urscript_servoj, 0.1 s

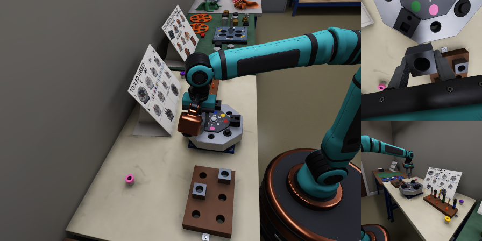R joints -12 0 97 0 83 -76, 643 122 989, 0 0 -100, -100 4 0, 44. Camera 557 710 1573, 19 -70 -69, -98 -19 -7
servoj([-0.2052, -0.0076, 1.6970, 0.0041, 1.4446, -1.3284])
rq_move(153)

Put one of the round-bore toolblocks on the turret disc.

servoj([-0.0794, 0.0189, 1.6588, -0.0027, 1.4567, -1.4533])
rq_move(181)
